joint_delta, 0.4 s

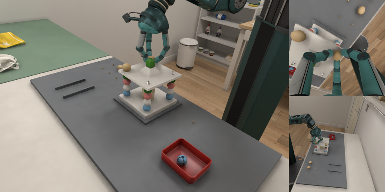R joints -27 1 109 10 -71 165, 400 184 155, 0 0 -100, -74 -67 0, 24, tips 0 -19 152, 18 10 152, -18 10 153. Torso joints 836. Base. Camera 425 835 429, -1 -83 -56, -100 -2 5

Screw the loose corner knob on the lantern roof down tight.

R563543447726353114510t500494500i505503499m494503499 B500500500
